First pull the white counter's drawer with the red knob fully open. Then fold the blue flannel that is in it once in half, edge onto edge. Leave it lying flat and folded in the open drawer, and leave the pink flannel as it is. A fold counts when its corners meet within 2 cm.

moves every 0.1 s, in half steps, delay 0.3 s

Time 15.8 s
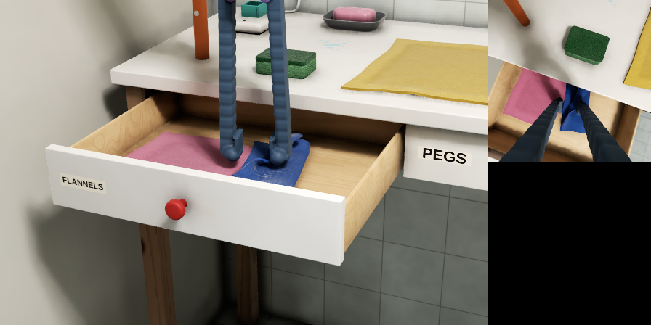C525 R501636558501600503597500478049e452446508

R467464506500500500503
R481442501
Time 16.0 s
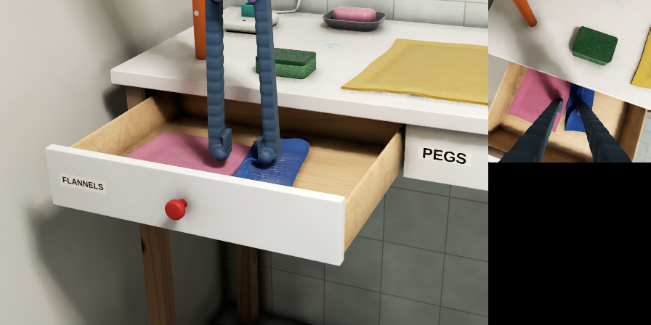C525 R497636559501600503597500478050e449444509

R496424493499500502536
R506418469
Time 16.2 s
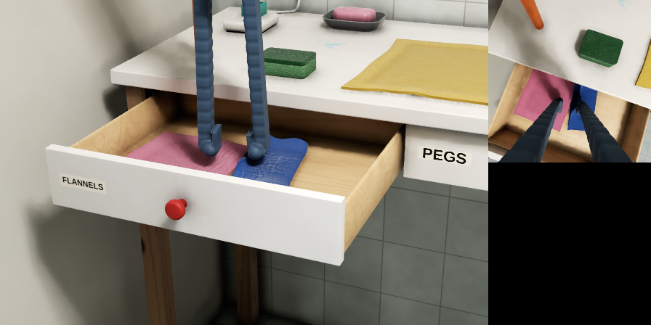C525 R493632560502600503597499478050e446441509

R512420447499500502540
R512428437499500502540
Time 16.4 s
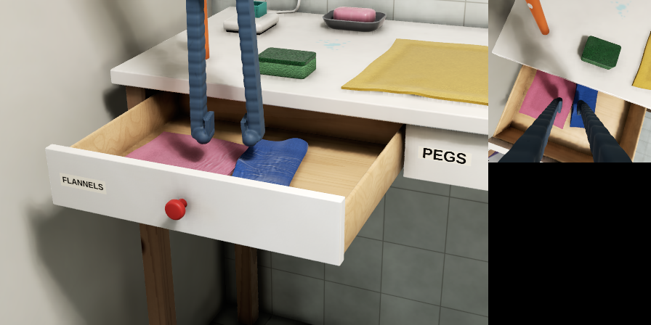C525 R492624560502600503597499478068e444435507

R513436435499500502537
R509454449
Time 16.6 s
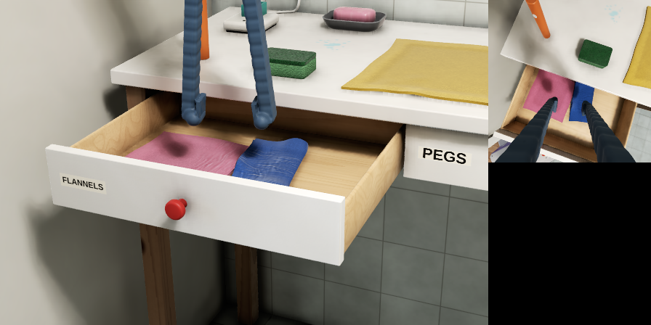C525 R494616554501600504597499478103e443427501

R505470466
R502486486
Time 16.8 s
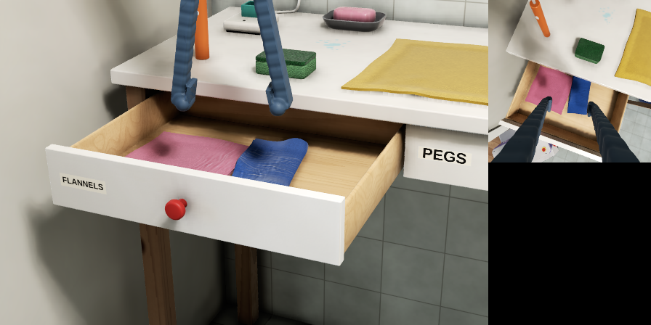C525 R495609547501600505597500478139e443421495

hold
hold
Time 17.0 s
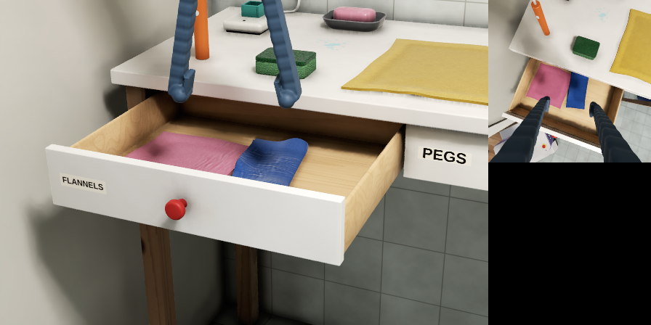C525 R496606543501600505597500478140e443418492

hold
R498496499
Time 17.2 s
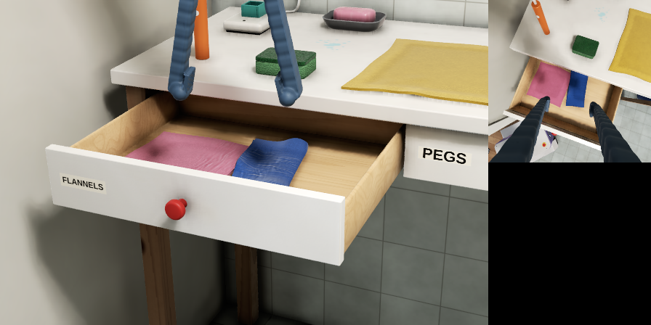C525 R496605543501600504597500478140e443418491

hold
hold
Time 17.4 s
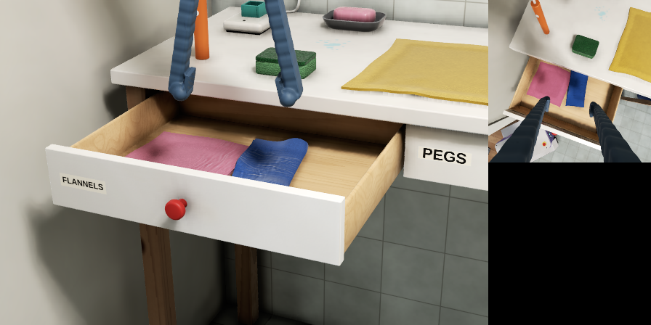C525 R496606543501600504597500478140e443418492

hold
hold
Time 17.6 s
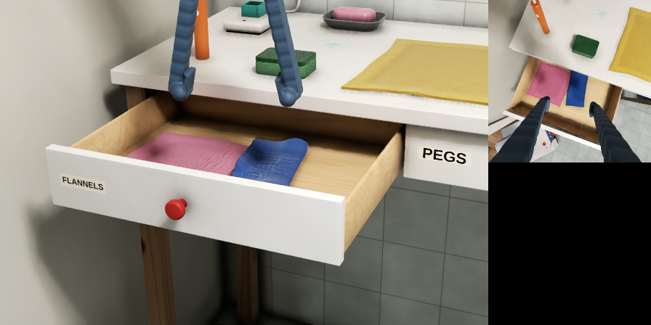C525 R496605543501600504597500478140e443418492

hold
hold
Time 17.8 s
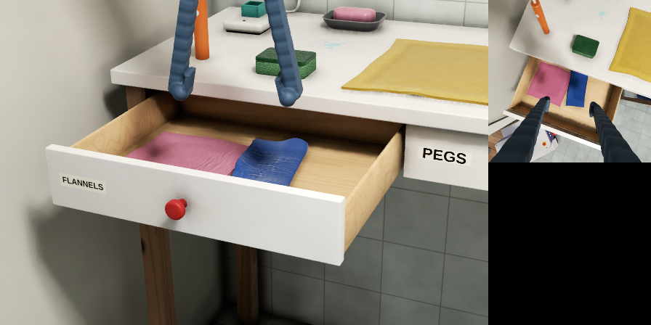C525 R496605543501600503597500478140e443418492

hold
hold
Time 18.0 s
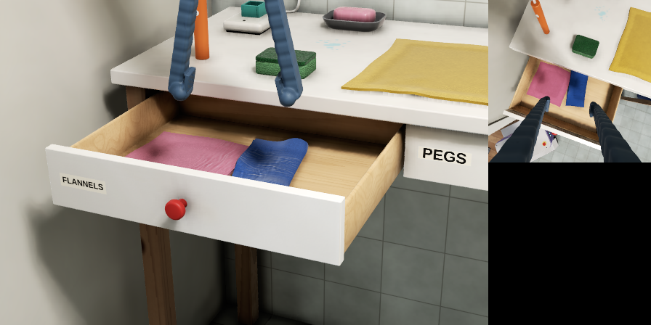C525 R496605543501600503597500478140e443418492

hold
hold
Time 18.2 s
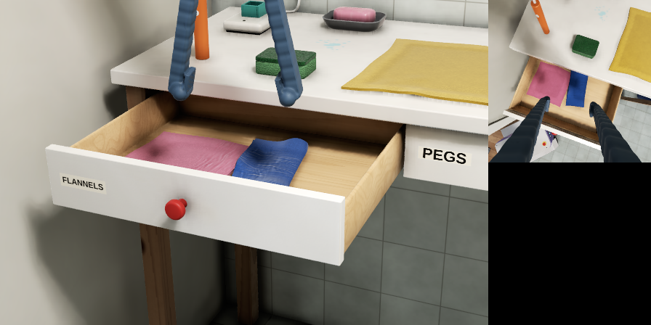C525 R496605543501600503597500478140e443418492

done
